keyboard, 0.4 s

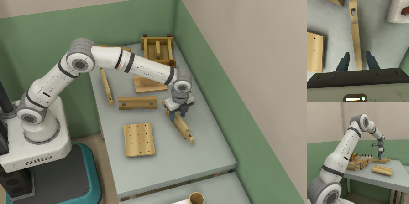R 130 1084 828, 0 100 1, 88 0 47, 44. Base. Camera 1152, 2 77 64, 100 -3 0

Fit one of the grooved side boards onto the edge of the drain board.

> f12 x16
